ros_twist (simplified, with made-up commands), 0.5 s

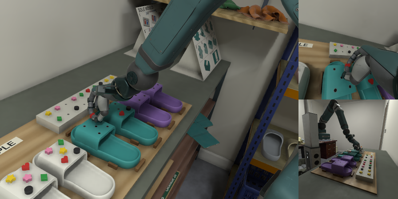R 144 -580 79, 27 -9 -96, -26 -97 2, 3, tips 18 33 106, 19 58 108, 7 44 64. Base. Camera 496 -75 518, -66 -57 -50, -71 68 16

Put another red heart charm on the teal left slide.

twist: {linear: {x: 0.000, y: 0.000, z: -0.014}, angular: {x: 0.00, y: 0.00, z: 0.00}}
gripper: {position: 0.001}
thumb: {thumb_x: 0.000, thumb_y: 0.000, thumb_z: 0.000}
index: {index_x: 0.000, index_y: 0.000, index_z: 0.000}
middle: {middle_x: 0.000, middle_y: 0.000, middle_z: 0.000}
cmd_vel: {linear: {x: 0.000, y: 0.000}, angular: {z: 0.000}}
